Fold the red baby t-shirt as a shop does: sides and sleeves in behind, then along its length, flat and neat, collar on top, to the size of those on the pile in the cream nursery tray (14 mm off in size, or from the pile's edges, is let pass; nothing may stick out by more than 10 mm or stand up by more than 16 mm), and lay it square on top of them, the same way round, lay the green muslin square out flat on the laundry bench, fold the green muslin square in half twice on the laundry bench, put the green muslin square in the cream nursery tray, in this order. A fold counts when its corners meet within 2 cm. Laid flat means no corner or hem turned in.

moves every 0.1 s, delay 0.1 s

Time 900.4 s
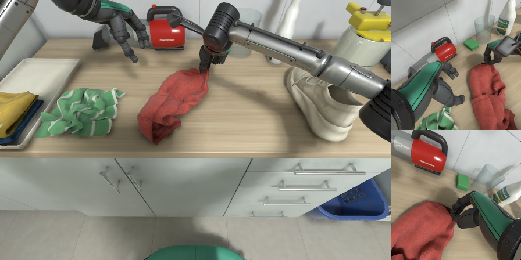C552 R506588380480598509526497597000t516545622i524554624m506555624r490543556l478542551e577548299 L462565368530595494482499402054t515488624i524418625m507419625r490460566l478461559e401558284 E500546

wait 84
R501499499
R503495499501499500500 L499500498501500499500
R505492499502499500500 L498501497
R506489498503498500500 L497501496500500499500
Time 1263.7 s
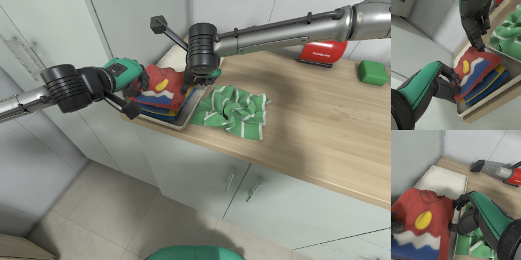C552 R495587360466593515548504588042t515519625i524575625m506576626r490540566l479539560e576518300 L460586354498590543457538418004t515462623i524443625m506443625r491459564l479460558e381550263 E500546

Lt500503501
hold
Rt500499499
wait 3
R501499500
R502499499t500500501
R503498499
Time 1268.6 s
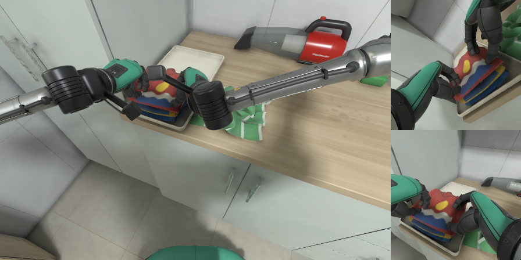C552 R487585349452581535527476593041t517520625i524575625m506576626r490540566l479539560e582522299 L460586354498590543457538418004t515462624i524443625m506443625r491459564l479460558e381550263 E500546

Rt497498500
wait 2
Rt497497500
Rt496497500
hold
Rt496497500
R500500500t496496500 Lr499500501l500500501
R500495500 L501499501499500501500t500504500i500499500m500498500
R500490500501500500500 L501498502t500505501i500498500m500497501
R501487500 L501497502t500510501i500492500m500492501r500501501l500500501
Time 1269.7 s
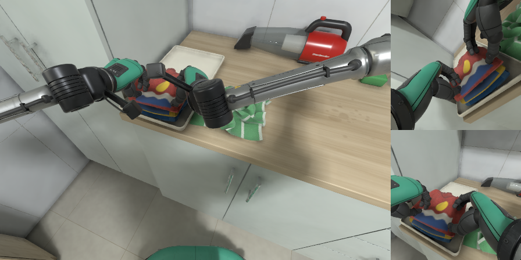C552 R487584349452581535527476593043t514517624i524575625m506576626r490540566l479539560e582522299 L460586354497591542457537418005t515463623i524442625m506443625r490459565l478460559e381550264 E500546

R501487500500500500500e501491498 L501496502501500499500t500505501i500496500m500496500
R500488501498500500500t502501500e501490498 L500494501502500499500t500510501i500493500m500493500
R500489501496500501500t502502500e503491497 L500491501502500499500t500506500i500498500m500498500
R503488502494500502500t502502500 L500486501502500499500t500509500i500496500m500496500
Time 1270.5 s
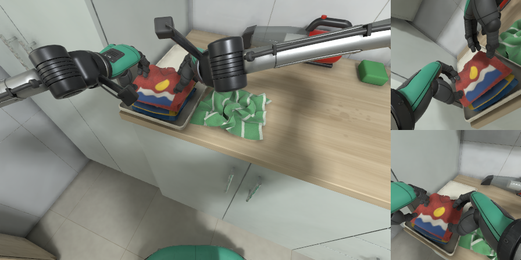C552 R491574350449583522526490596042t515518624i524575625m506576626r490540566l479539560e588515295 L460577355498590543457539418028t515475624i524432625m506432625r490460566l478460560e381548265 E500546

R518492507490497501500 L502489505495501503500i500498500m500498500
R517493508491497501500 L503490506495501503500i500499500
R515494509492497500500 L504490507495501502500
R513495509493498499500e503492495 L505491509494502502500
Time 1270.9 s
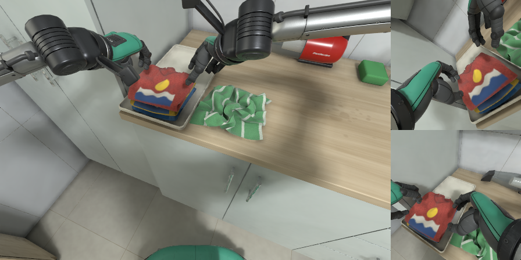C552 R498571353447584508521504598042t515518624i524575625m506576626r490540566l479539560e594512290 L462573357495593537455531416031t515476624i524430625m506430625r490460566l478460560e384546269 E500546

R511495509493498499500 L505491510494502502500
R509495510494498499500 L507491511495502501500e511493516
R509494511495498499500 L508491512495502501500
R509495511495498499500 L508491514494503502500
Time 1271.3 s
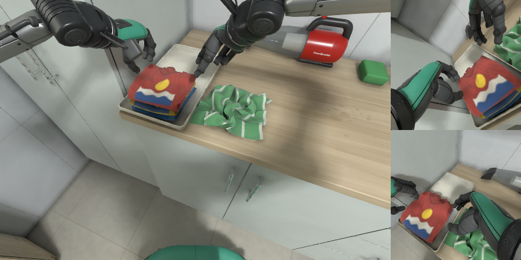C552 R503568357448585498518514597042t515518624i524575625m506576626r490540566l479539560e595510288 L464569362494596529452522415031t515476624i524430625m506430625r490460566l478460560e388544276 E500546

R509496511495498498500 L508492515493503502500
R509497512495497498500 L509493517492503502500
R509498513495497497500 L510494518492503503500
R507498514496498497500 L511494519491503503500
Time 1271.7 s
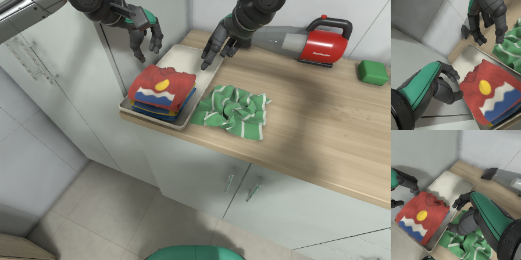C552 R507567361450586489515521597042t515518624i524575625m506576626r490540566l479539560e594511289 L468566368492598518447511416031t515476624i524430625m506430625r490460566l478460560e395542285 E500546

R506497513497498497500 L511495517491503503500
R504498508 L507497510494502502500
hold
hold
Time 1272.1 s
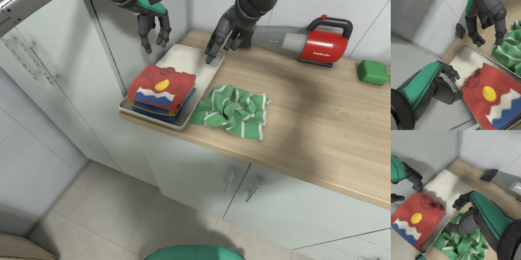C553 R509566366454587484513524596042t515518624i524575625m506576626r490540566l479539560e591512291 L472564374489599507444499417031t515476624i524430625m506430625r490460566l478460560e405539293 E500546

L499499499
hold
hold
R499501500502496500500t500501500m500499500 L498501494503499500500
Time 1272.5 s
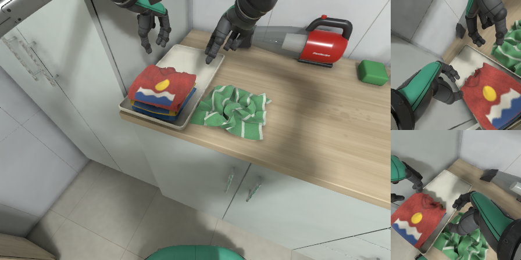C552 R509566366454587485513524596042t515518624i524575625m506576626r490540566l479539560e592512291 L471564374489599507444500417031t515476624i524430625m506430625r490460566l478460560e406539293 E500546

R497502498504492499500 L494502488506498499500
R495502497505489498500i500499500 L492503486507497498500
R494502497505487499500i500501500 L492504487506497498500
R495503498506486499500t500505499i500498500m500497499r500500499l500500499 L494505488505498498500
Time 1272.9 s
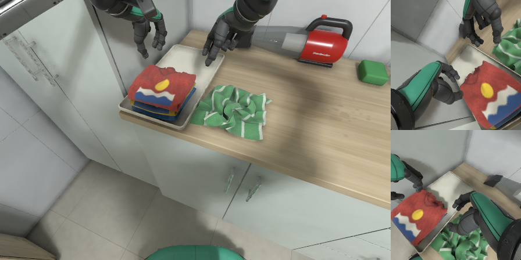C552 R507567365457589484501518598041t515519624i524575625m506575625r490540566l479539560e592513292 L469565369490598515447508416031t515476624i524430625m506430625r490460566l478460560e400541289 E500546

R496504498507486499500t500501500i500499500m500499500r500499500l501500500e502503500 L495504489505498498500
R496502498506488499500t500505499i500497500m500497499r500500499l500500499 L496504491504498499500
R496501498505490499500t500499500i500499500m500500501r500500501l500500501 L496503492503499499500
R496501498504491499500 L497502494503499499500
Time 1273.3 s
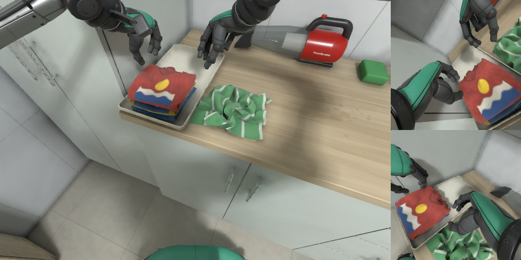C553 R506568364462591484482510598035t515522624i524573625m506573625r490540566l479539559e593515291 L467567365492597522450515415031t515476624i524430625m506430625r490460566l478460560e394543283 E500546

R496502498504491499500m500501500 L497502495503499499500
R497502498504491499500 L497503495502499499500
R497502498504491500500m500499499 L498503495502499499500
R497502499504491500500t500504500i500498500m500497500r500500499l500500499 L498503495502499500500
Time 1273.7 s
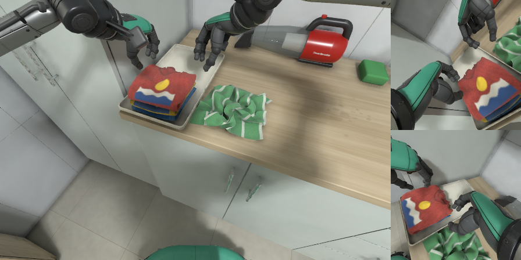C553 R504569363466593485469504595037t515521624i524573625m506573625r490540567l479539560e593517292 L466568363493596526451519415031t515476624i524430625m506430625r490460566l478460560e391544280 E500546

R497502498504491499500t500501500m500498500 L498502495503500500500
R496501498504491499500t500503500 L497503495503500499500
R496502498504491499500t501510498i500495499m500496499r500500497l501500498 L497503495502499499500
R496502498504491499500t500499500i500501500m500501500r500500501l501500500 L498503495502499499500
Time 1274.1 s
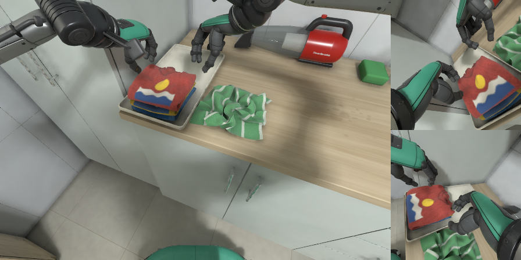C552 R503570363469594486456499590032t515523624i524571625m506571625r490540566l478539559e593519292 L465570361493595530452523415031t515476624i524430625m506430625r490460566l478460560e389545277 E500546

R496502498504491499500t500506499i500497499m500497499r500500499 L498503496503499499500e494498493
R496502498504491499500t499497502i500500501m500500501r500500502 L498503496503499499500
R497502498504491500500t500505500i500498500m500497500r500501500 L498503495502500499500
R497501498505491500500t501512497i499494499m500494498r500501498l500500498 L497504495502500499500
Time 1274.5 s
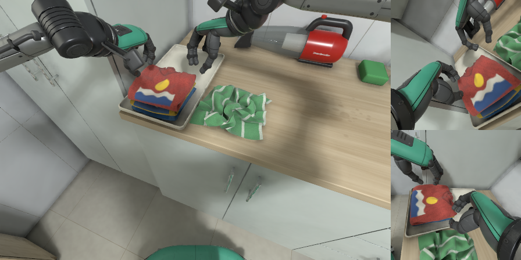C552 R501572362472595488444494582027t515527624i524569625m506569625r490540566l479539559e593522293 L464571360494594533454527416031t515476624i524430625m506430625r490460566l478460560e387545274 E500546

R497502498504491499500t500498500i500501500m500500501r500500501l500500501 L498504496502499499500
R496502498504491499500i500502501m500502501l500500501 L498504496502499499500
R497502498504491499500r500500502 L498504496502499500500
R497502498504491499500 L498504496502499500500
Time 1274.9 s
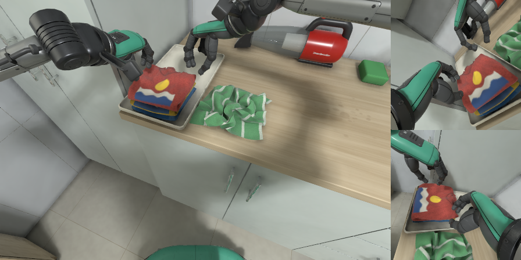C552 R500573361475596491433490573026t515527624i523569625m506568625r490540566l479539560e593524293 L463573358495593536455530416031t515476624i524430625m506430625r490460566l478460560e385545271 E500546

R496501498504491499500e497502502 L498504496502500499500
R496502498505489499500e497504502 L498506496502500499500
R495503497506486499500e497508502 L498508496502500499500
R494504497506486499500 L499508497
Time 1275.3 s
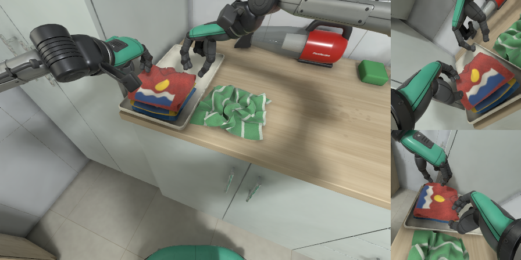C552 R498574361478597494422486560028t515525624i523569626m506569625r490541566l479539560e592527294 L462576356496592539456533417031t515476624i524430625m506430625r490460566l478460560e383546269 E500546

R495503498506487499500 L500508499501500499500
R496502498506488499500 L500508500
R497503497504490499500 L499507500501499500500
R498505498503495501500 L500508499
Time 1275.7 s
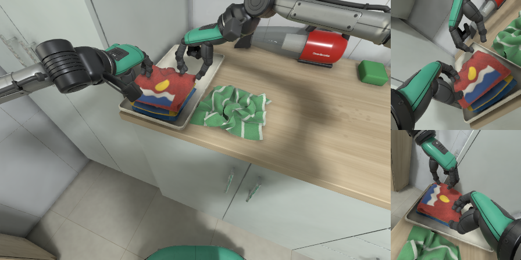C552 R496575360480598498411483543028t515525624i523569626m506569625r490541566l479539560e590531295 L462579356497591541456535417031t515476624i524430625m506430625r490460566l478460560e383548267 E500546

R499508499502499503500 L500508499
R500509500501500503500 L500507499
R500509500501500502500 L500507500
R500508500 L500507500499500500500
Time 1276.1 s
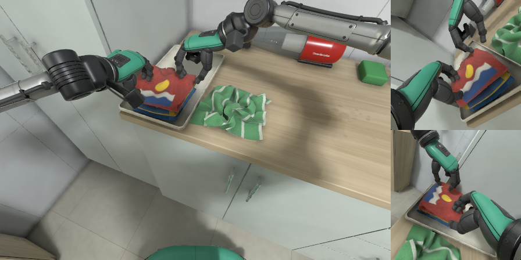C552 R496579360477597500411479540028t515525624i523569626m506569625r490541566l479539560e590534295 L461583356496591541457535417031t515476624i524430625m506430625r490460566l478460560e383549267 E500546

R499508500 L500506500
R499507501 L500504500499500501500
R498506501499500499500
R498506501499500498500 Lt501502500
